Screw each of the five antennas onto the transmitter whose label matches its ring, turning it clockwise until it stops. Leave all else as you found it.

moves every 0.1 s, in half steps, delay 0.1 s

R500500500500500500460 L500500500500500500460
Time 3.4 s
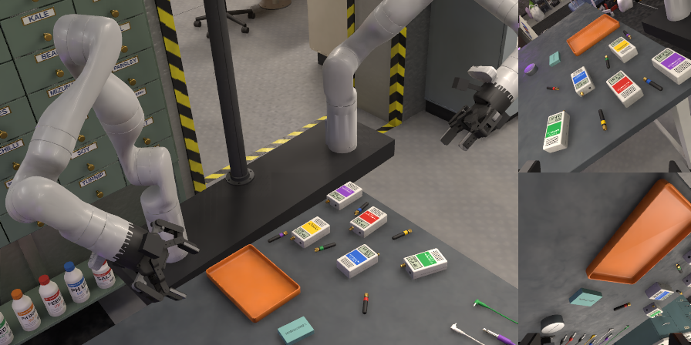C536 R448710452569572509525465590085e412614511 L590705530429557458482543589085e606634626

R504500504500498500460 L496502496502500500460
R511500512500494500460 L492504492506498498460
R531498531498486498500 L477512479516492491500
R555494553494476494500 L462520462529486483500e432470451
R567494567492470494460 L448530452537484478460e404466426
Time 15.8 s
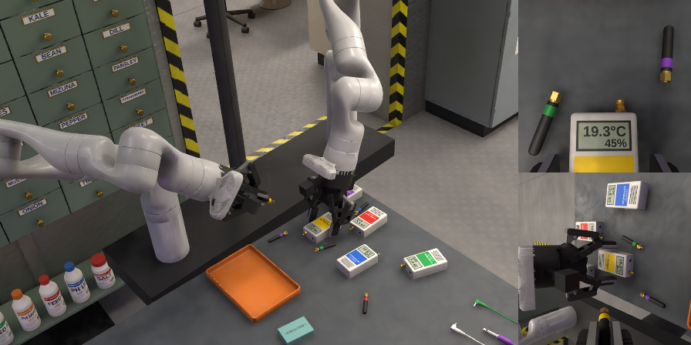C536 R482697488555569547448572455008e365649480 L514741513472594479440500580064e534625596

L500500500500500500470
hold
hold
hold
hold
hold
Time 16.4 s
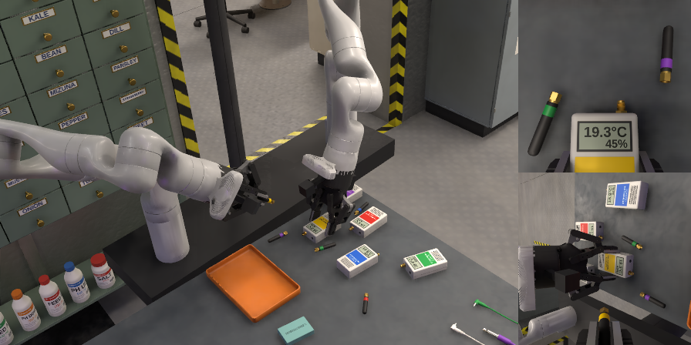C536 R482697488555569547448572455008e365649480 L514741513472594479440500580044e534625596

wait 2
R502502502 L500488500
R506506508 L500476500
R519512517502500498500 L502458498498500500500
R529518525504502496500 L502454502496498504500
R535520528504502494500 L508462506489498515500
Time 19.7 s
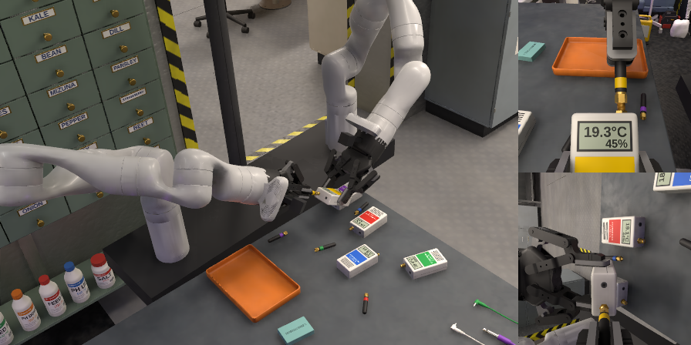C536 R505711508562558552456581462008e377655467 L522723518437557447435500576044e574620614

R500500502513514511500 L500498498
R500500500527526525500
R500500502540536534500e514452531
R502500502548544540500
R502500502550548544500 L500498500
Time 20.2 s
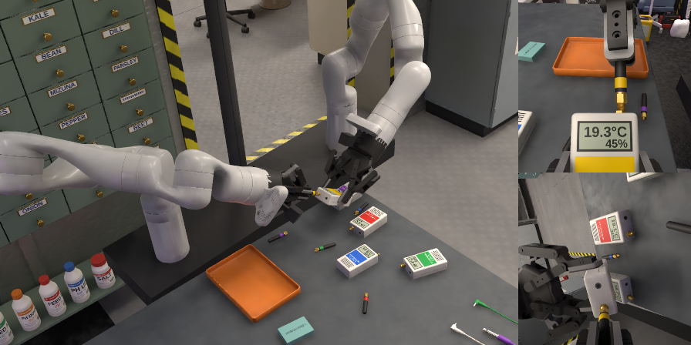C536 R505711508562558553434575494008e379646473 L522723518437557447436500576044e574620614

R502500502548546544500
R502502502548544542500
R500502502548544542500
R500500502546544542500
R502500502546544540500
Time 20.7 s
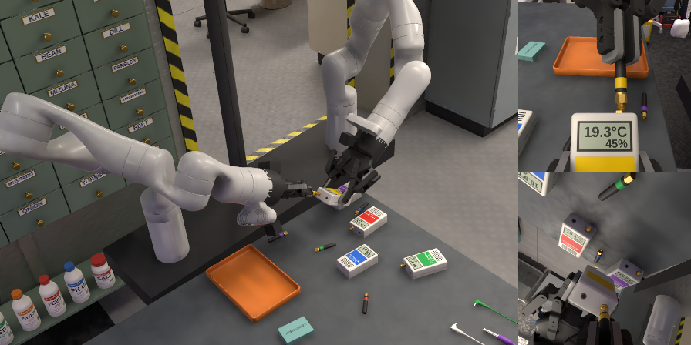C536 R505711508562558554423532555008e386635483 L522723518437557447435500576044e573620615

R502502502544542538500
R500502500542540538500e536462536
R502500502542538536500e540460540
R502502502540538534500
R500502502540536534500
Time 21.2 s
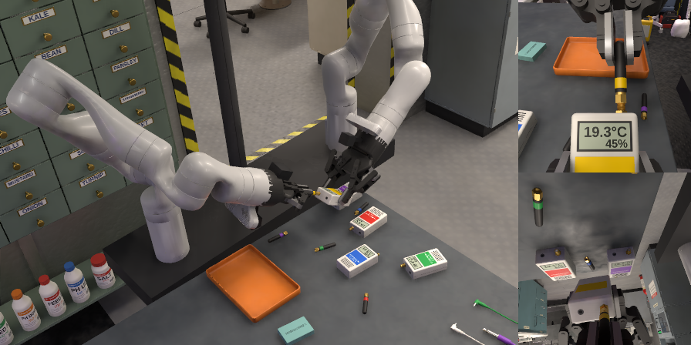C536 R506711508562557554450476583008e394625492 L523723518437557447435500576044e573620615

R500502500538536534500
R502502500538536534500
R502502502538534534500
R500502500538534532500
R500500500535534530500
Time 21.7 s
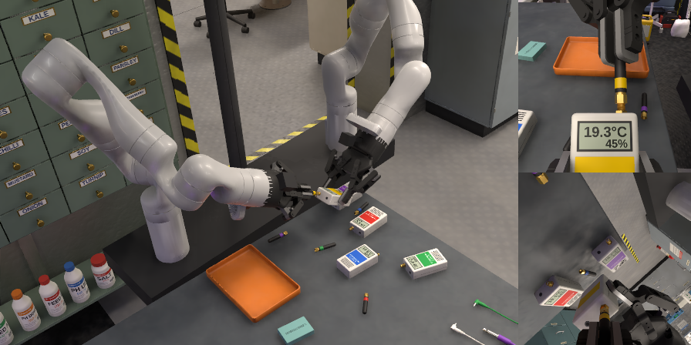C536 R506711508562557554493435576008e401621498 L523723518437557447435500576044e573620615

R500502502535534530500
R502502502536534532500
R502502500536534532500
R502502500533532530500
R500502500533532530500
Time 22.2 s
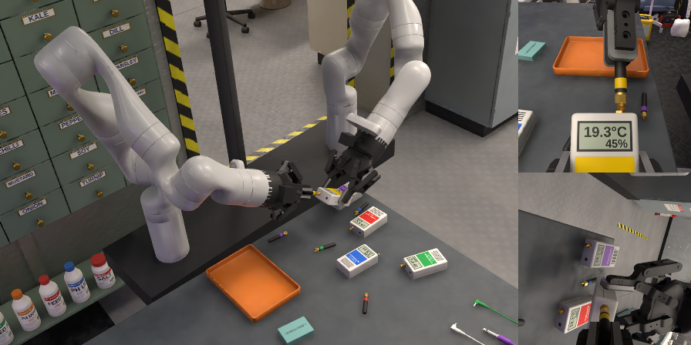C536 R506711508563557554537418544008e406618502 L523723518437557447435500576044e573620614

R500502500535532530500
R500502500535532530500
R500502500533532530500e523490519
R500502502533532530500e535486528
R500502500533532530500e539486530
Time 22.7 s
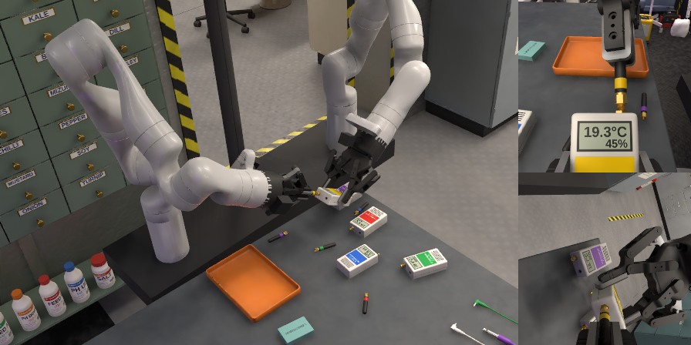C536 R505711508563556554567426500008e412616506 L522723518437557447435500576044e573620614

R502502500533532530500e539488530
R502502500533534530500e539490528
R500502502535534530500e537492526
R500502502536534532500e535494524
R500500500534532532500e533494522
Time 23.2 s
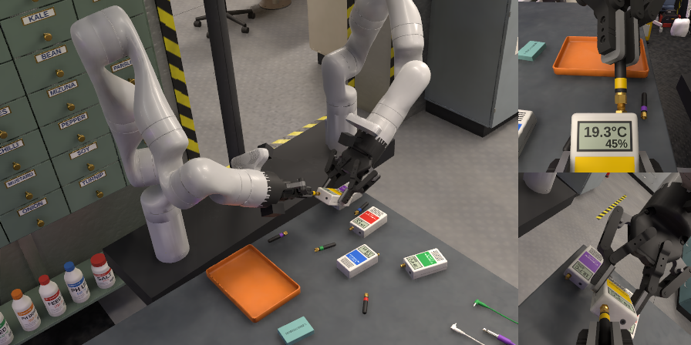C536 R505711508564556553577456454008e422613514 L522723518437557447436500576044e573620614

R500500500533532530500e533496520
R502502500535532530500e533498516
R502502500535532530500e531498517
R500502502533532530500e529498519
R500502502533532528500e529500519
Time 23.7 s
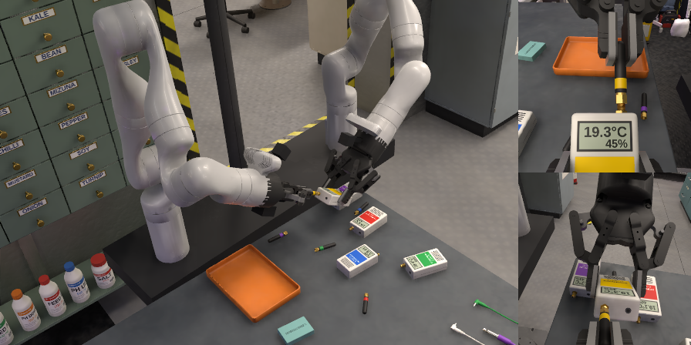C536 R505711508563557553564499424008e431613519 L522723518437557447436500576044e573620614

R500502500533532528500e529500515
R500502500535532530500e531502515
R500502500533532530500e531502515
R500502502533532528500e531504515
R502502502533530528500e533504514
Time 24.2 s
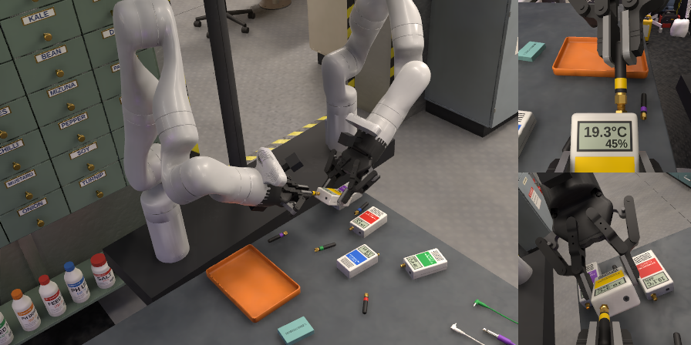C536 R505711508563558552533541415008e439613523 L522723518437557447436500577044e573620614

R502500500533530528500e535506512
R500500500531528527500e535506512
R500502502531528527500e535508512
R502502502531528527500e526506509
R502502502531528527500e514504505
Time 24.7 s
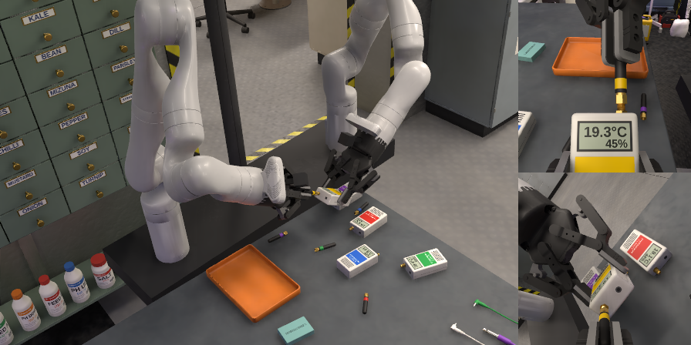C536 R505711508563558552494570429008e447615526 L522723518437557447436500577044e573620614

R500502500531528527500e510502504
R500502500531528527500
R500500500531528527500
R500500502531530527500
R500500502527528525500
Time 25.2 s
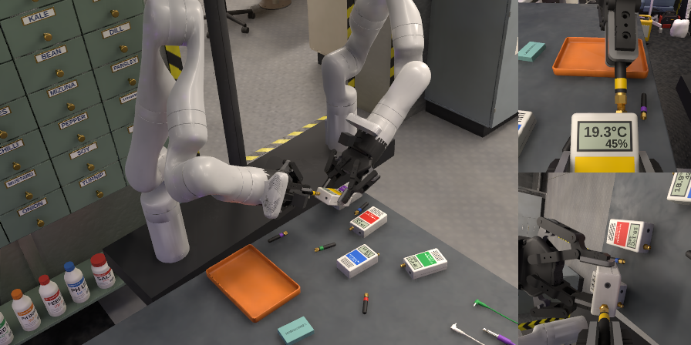C536 R505711508562558553458581459008e450615527 L522723518437557447436500576044e573620614

R500500500515516513500
R500502500504504504500
R500502500
hold
R500500500500500500511
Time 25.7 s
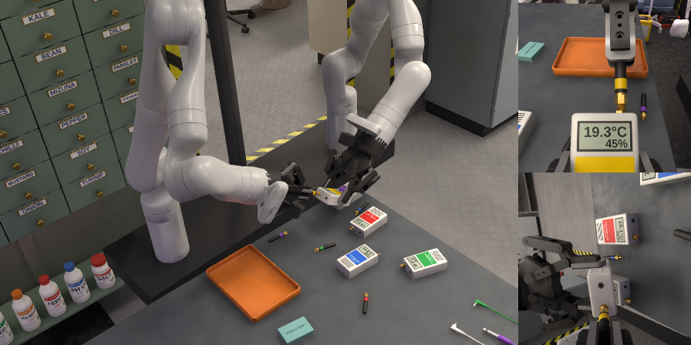C536 R505711508562558552448581472008e450615527 L522723518437557447436500577044e573620614

hold
hold
hold
hold
hold
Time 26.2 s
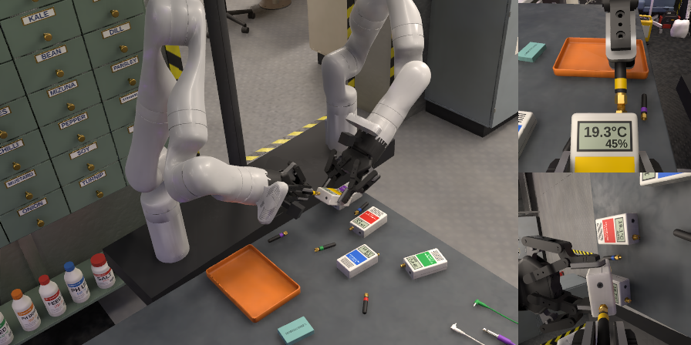C536 R505711508562558552448581472019e450615527 L522723518437557447435500576044e573620614

R500500500498498498500
R500500500494492492500
R500500498489488488500
R502498498492492492500
R500498500494494494500
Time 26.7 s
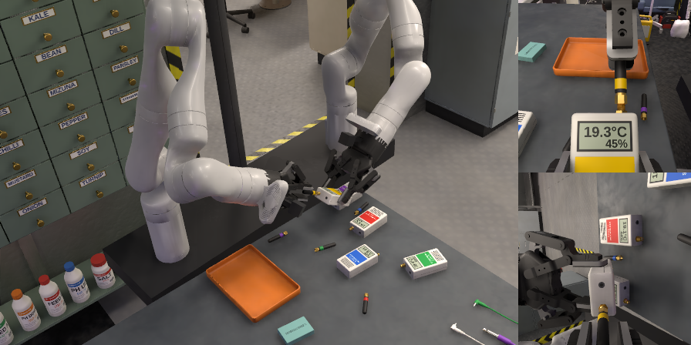C536 R505711508562557553454582465019e450616526 L522723518437557447435500576044e573620615

R500500500483484487500e484496495
R500500498473474477500e467492488
R500500498467470472500e459490486
R500500500465468470500e459492488
R500498500463466470500e461492490
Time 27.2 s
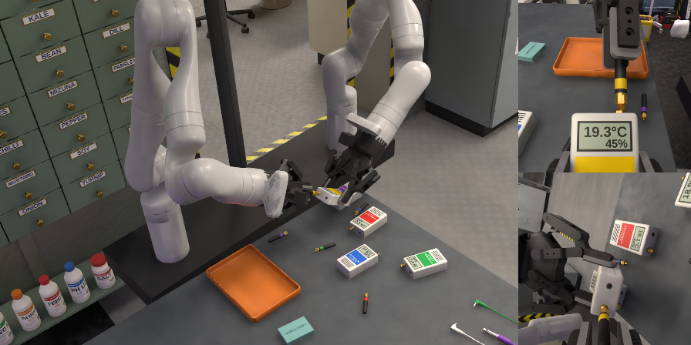C536 R505711508562557553480578440019e442614523 L522723518437557447435500576044e573620615

R498498500463468470500e463494490
R498500500465468470500e465496488
R500500500465468470500e467496486
R500500498465468470500e469498487
R500500500465468470500e469498487
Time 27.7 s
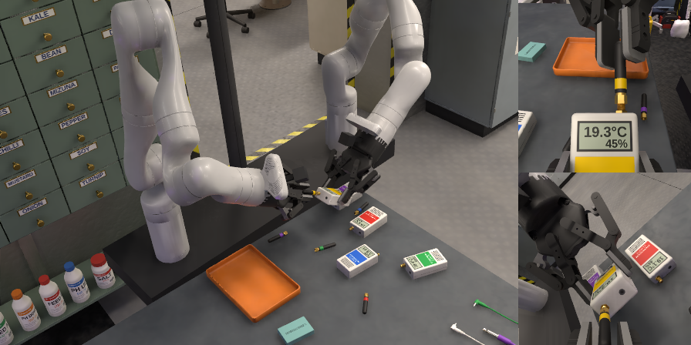C536 R505711508563557553523551417019e433613519 L522723518437557447435500576044e573620614

R500500500463468470500e469498487
R500498500463468472500e469498489
R500500498465468472500e469500485
R500500500465468470500e469502483
R498500500465466470500e469502483
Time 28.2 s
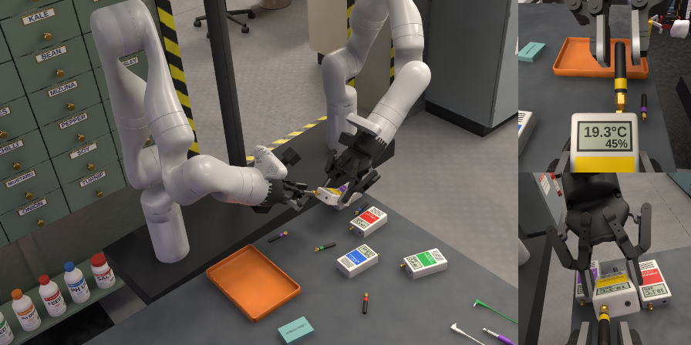C536 R506711508562558553556514418019e426613516 L522723518437557447435500576044e573620614

R500500500465466470500e469504483
R500502500465468470500e467504482
R500500500465468470500e463506480
R498500500463466470500e461508478
R500500498462464468500e459510474
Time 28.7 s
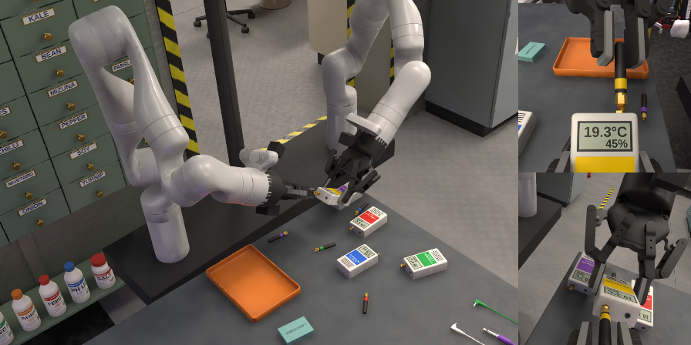C536 R505711508562558553577465448019e415614510 L522723518437557447435500576044e573620614

R500500500460464466500e454514468
R500500500458462464500e446518465
R498500502458460464500e442524457
R500500500458460462500e436534449
R500500500456458462500e429546439
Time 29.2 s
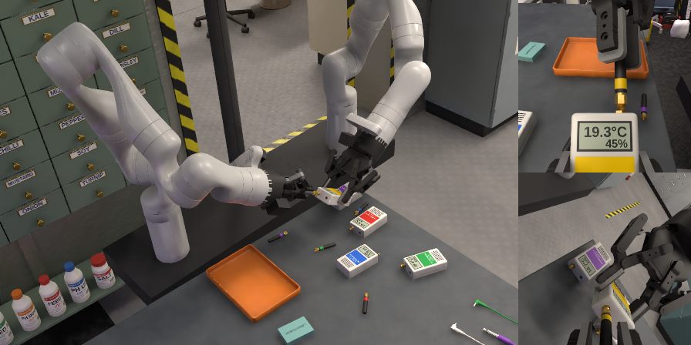C536 R505711508562558553569427499019e400621498 L522723518437557447435500576044e573620614

R500500500454458460500e429556433
R500498498454458460500e443550447
R500498500456460462500e462538460
R502498500456460462500e472534467
R500500500454458462500e474536467
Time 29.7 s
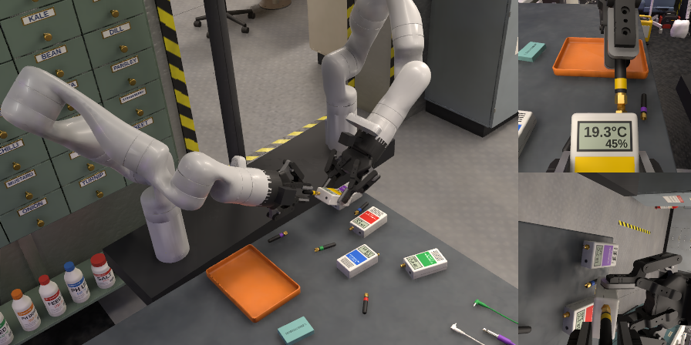C536 R505711508562557553527420554019e386633485 L522723518437557447435500576044e573620614

R500500500454458462500
R500500500454456460500
R500500502452454458500
R500500500450454458500
R500500502450454458500
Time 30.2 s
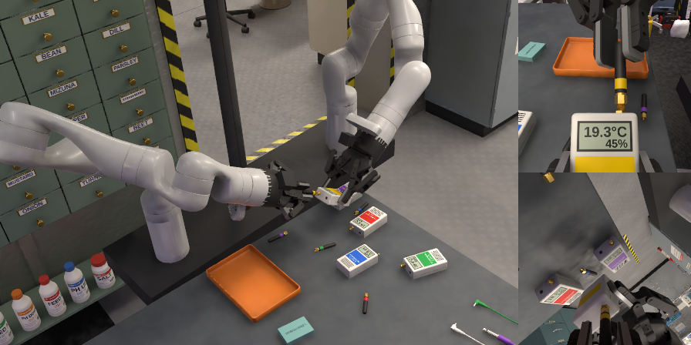C536 R505711508562557553470455584019e380645475 L522723518437557447435500576044e573620614

R500500500450454456500
R500500502450452456500
R500500500450454458500
R500500500448454458500
R500500502450454458500
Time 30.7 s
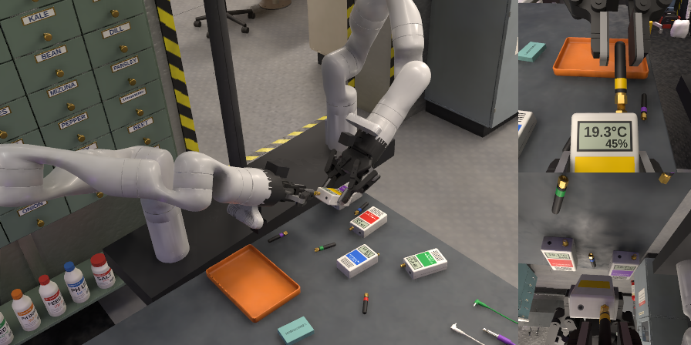C536 R505711507563558553428517567019e377659465 L522723518437557447435500576044e573620615

R500500500450454458500
R500502500450454458500
R500500500452456460500
R500500500454458462500
R500500500454458462500
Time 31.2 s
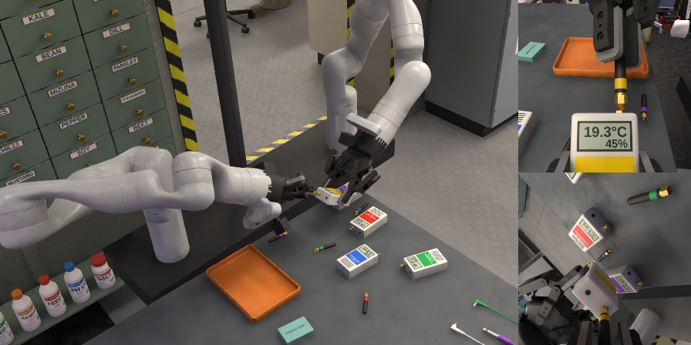C536 R505711508563557553428568512019e378675456 L522723518437557447435500576044e573620615

R500502500458462466500
R500500502465466470500
R500500502477478481500
hold
hold
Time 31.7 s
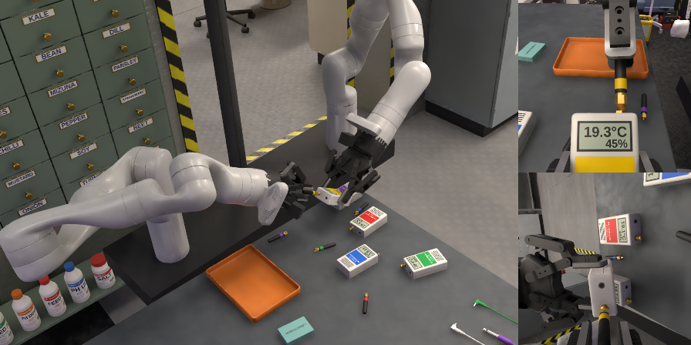C536 R505711508563557553451582470019e380685451 L522723518437557447435500576044e573620614

R500500500500500500481
hold
hold
hold
hold
hold
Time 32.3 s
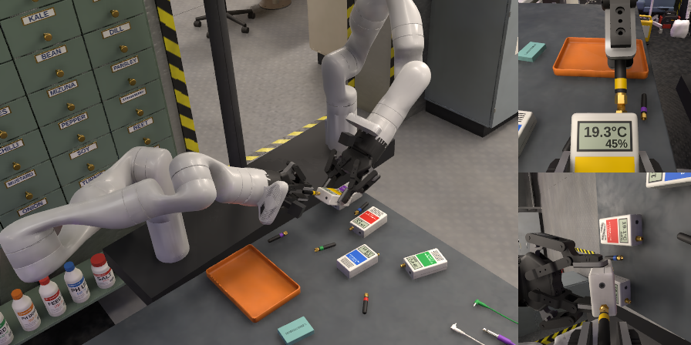C536 R505711508563557553451582470008e380685451 L522723518437557447435500576044e573620614

hold
R500500500510510510500
R500500500523522521500
R500500500533532530500
R500500500542538536500
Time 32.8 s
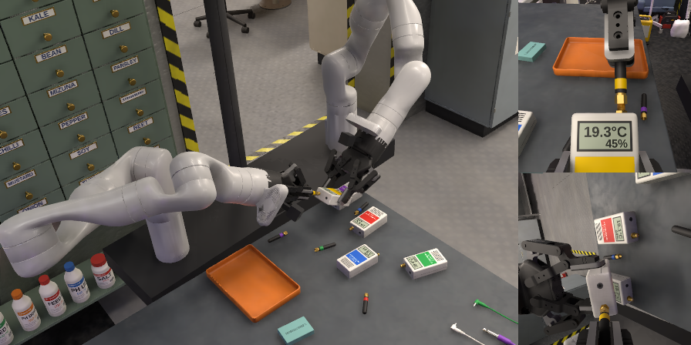C536 R505711508562557553440579486008e379679454 L522723518437557447435500576044e573620614

R500500500546542538500
R500500500546544540500
R500500500546544542500
R500500500548546542500
R500502500550548544500
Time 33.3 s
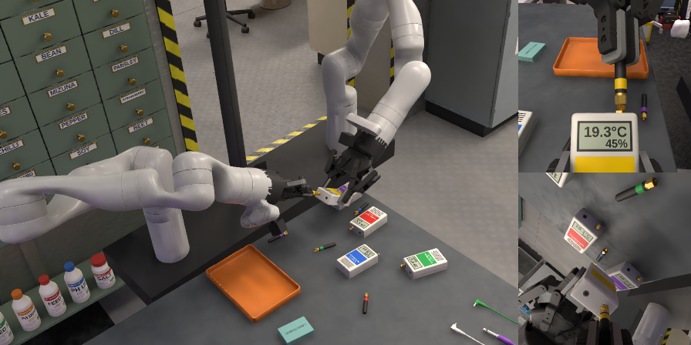C536 R505711508562557553422543545008e377664462 L522723518437557447435500576044e573620614

R500500500550548544500
R500500500550546544500
R500500500550546544500
R500500500548548544500
R500500500548548544500
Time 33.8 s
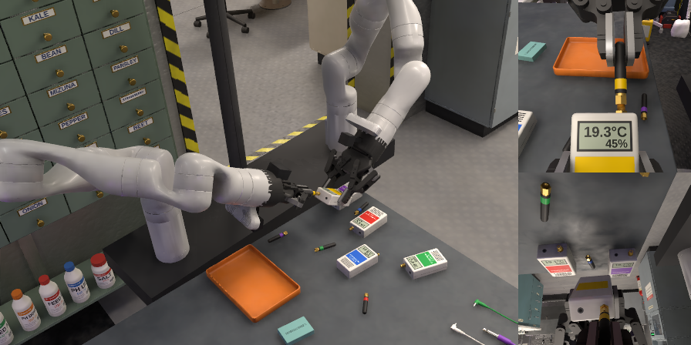C536 R505711508562557554447480583008e379648472 L522723518437557447435500576044e573620615

R500502500550548544500
R500500500550546544500
R500500500548544542500
R500500500546544542500
R500500500546544542500
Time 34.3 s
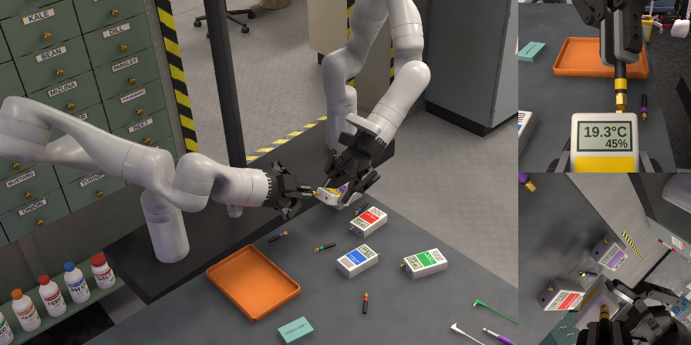C536 R505711508562557554498433574008e383638480 L522723518437557447435500576044e573620615

R500500500544542540500
R500500500544542538500
R500500500542540538500e532462541
R500500500540538536500e536464538
R500500500540538534500
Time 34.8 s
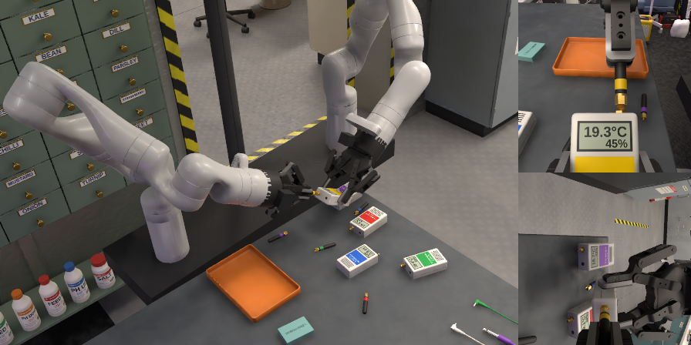C536 R505711508562557553553419524008e393626492 L522723518437557447435500576044e573620615

R500500500538536534500
R500500500538534534500
R500500500538536534500e536476532
R500502500540538536500e550468546
R500500500542540538500e562466551
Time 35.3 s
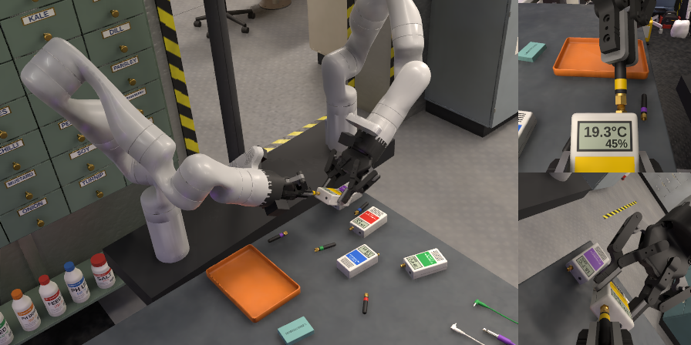C536 R505711508563557553577442472008e403619500 L522723518437557447435500576044e573620614

R500500500542540538500e562472549
R500500500540538536500e554478541
R500500500538536534500e548484536
R500500500538534532500e543488530
R500500500536534532500e539492526
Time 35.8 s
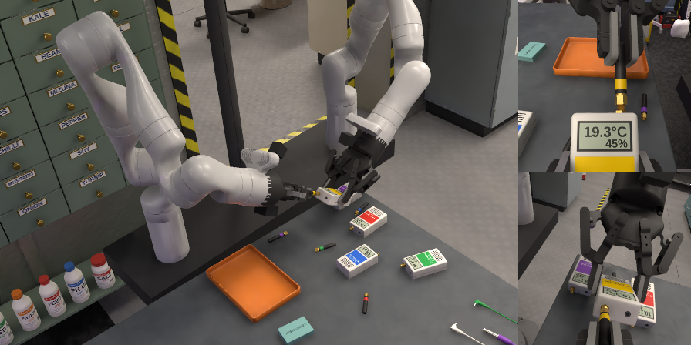C536 R505711508563557553570489430008e417614511 L522723518437557447435500576044e573620614

R500500500536534532500e537494524
R500500500536534532500e535494520
R500502500536534532500e533496516
R500500500535532530500e533498516
R500500500535532530500e531498517
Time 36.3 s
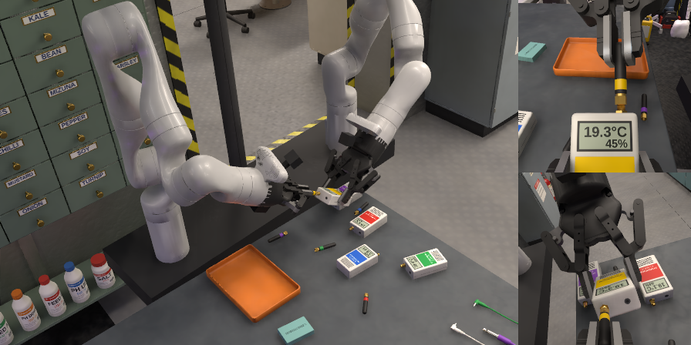C536 R505711508562558553540535415008e426613516 L522723518437557447435500576044e573620614

R500500500535532530500e531500515
R500500500535532530500e531500515
R500500500535534530500e531502515
R500500500535532530500e531502515
R500500500535532528500e533502512
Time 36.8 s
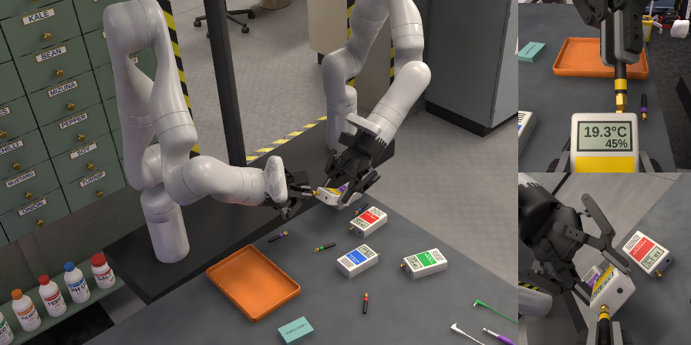C536 R505711508562558553498569427008e435613521 L522723518437557447436500576044e573620614

R500500498535532528500e535504512
R500500500535532530500e535504514
R500500500535532530500e535506514
R500500500535532528500e531506511
R500500500533530528500
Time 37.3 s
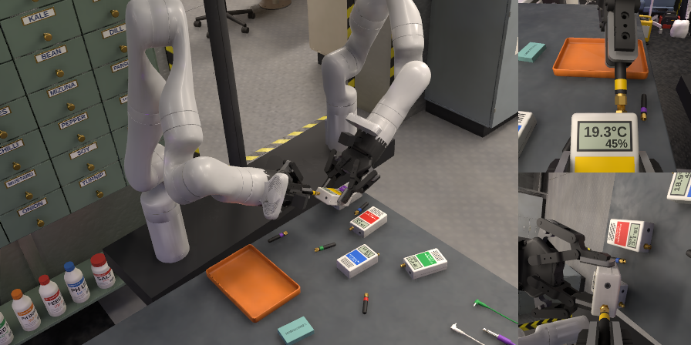C536 R505711508562557553457582461008e444614524 L522723518437557447436500576044e573620614

R500500500525522521500
R500500500510510510500
hold
hold
R500500498500500500511
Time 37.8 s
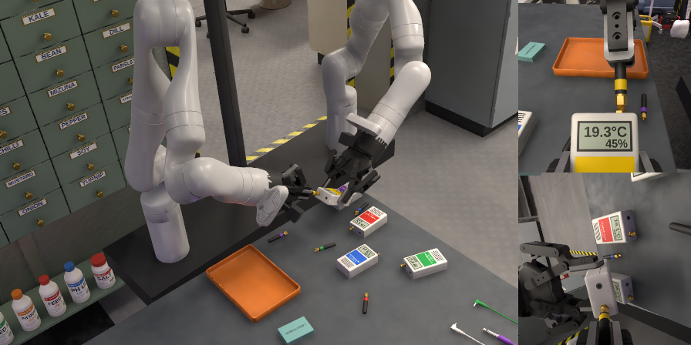C536 R505711508562558553443580480008e445614524 L522723518437557447435500576044e574620614

hold
hold
hold
hold
hold
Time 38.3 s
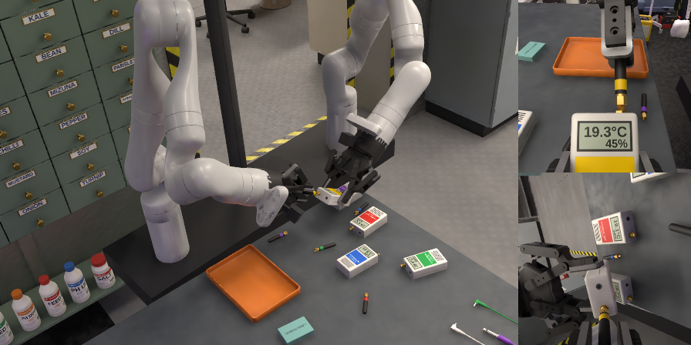C536 R505711507562558553443580480019e445614524 L522723518437557447435500576044e573620614

R500500502498498498500
R500500502485488487500
R500500500473476477500
R500500500467470474500e482496493
R500500500465468472500e469494487
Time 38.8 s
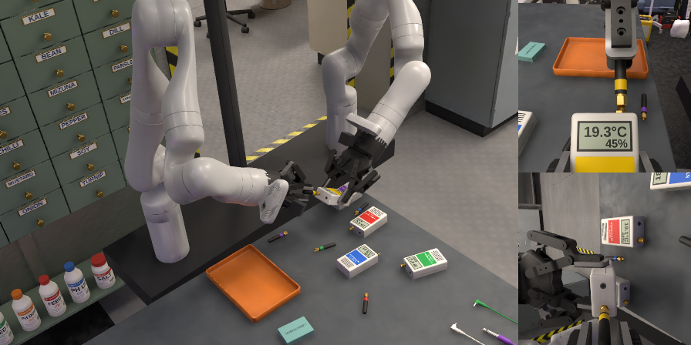C536 R506711508562558553460582458019e443614524 L522723518437557447435500576044e573620614

R498500500465466470500e463494486
R498500498465468470500e465496486
R500498498465468470500e465496488
R500500500465468470500e467496488
R500500500463468470500e467498488
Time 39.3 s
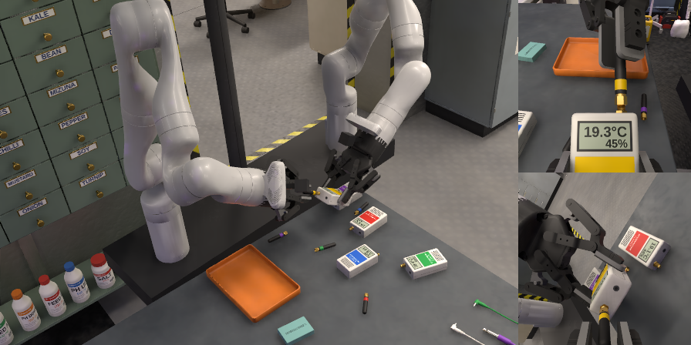C536 R505711508562557553502567426019e434613519 L522723518437557447435500576044e573620615

R500500500465468472500e467498488
R500498500465468472500e469500487
R498500500465468470500e469500485
R498500500465468470500e469502485
R500502500465468470500e469502483
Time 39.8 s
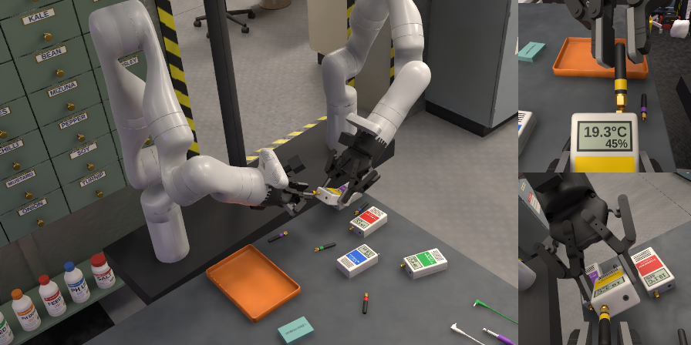C536 R505711508562557553543531415019e425613516 L522723518437557447435500576044e573620614

R502500500463466470500e467504482
R500500500463466470500e465504480
R498500498465466470500e463506480
R498500498462466468500e461508476
R500500500462466468500e457510474
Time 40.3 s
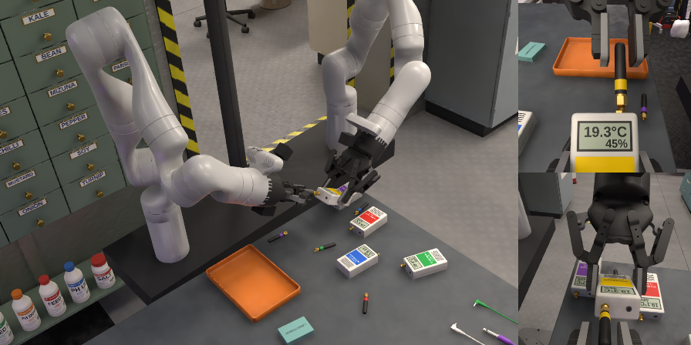C536 R505711507562558553572484432019e415614510 L522723518437557447435500576044e573620614

R500500502460464466500e452514468
R500500500458462464500e444520463
R500500500456460464500e438528453
R500500500456460464500e433536447
R500498500458462464500e435542445
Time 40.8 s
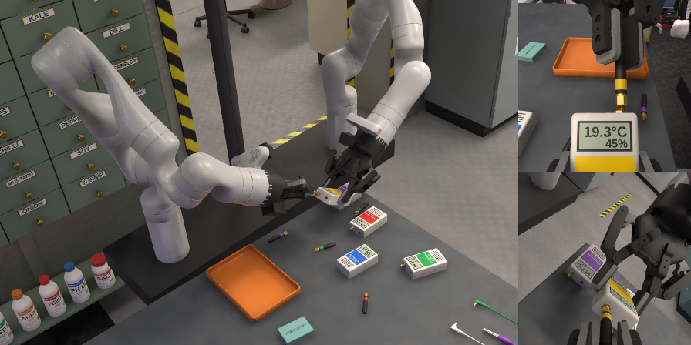C536 R505711508562558553576439478019e399621498 L522723518437557447435500576044e573620614

R500498500460462464500e450536454
R500498500460462464500e466530466
R500500500458462466500e473526471
R500500500458462464500e475528471
R500500502458460464500e475530469
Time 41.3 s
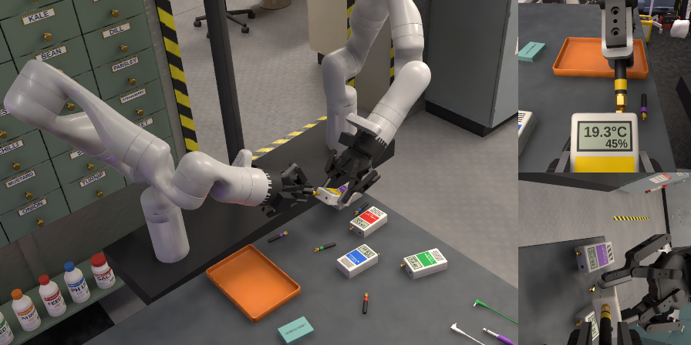C536 R505711508563557553548418532019e389630488 L522723518437557447435500576044e573620614

R500502500456460464500
R500500500454458462500
R500500500452456460500
R500500500452456458500
R500500500452456458500
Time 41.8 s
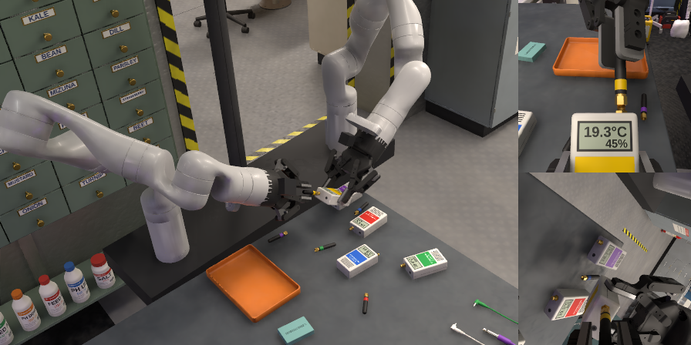C536 R505711508562558553495435576019e382640478 L522723518437557447435500576044e573620614

R500500500450454458500
R500500500450454458500
R500500500450454458500
R500500502450452458500
R500500502450452458500
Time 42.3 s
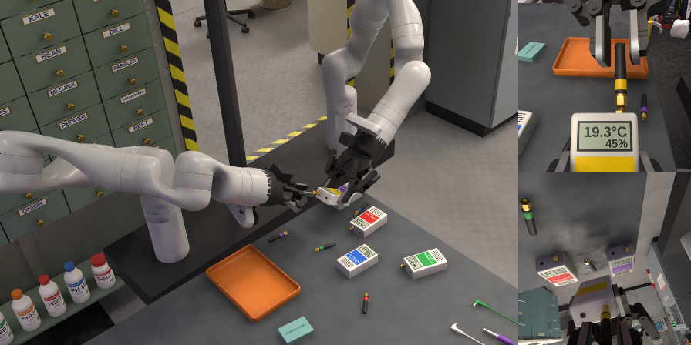C536 R505711508562558553441490580019e378654468 L522723518437557447435500576044e573620615

R500500500450454458500
R500500500450454458500
R500500500452454458500
R500500500452456460500
R500500500452458460500
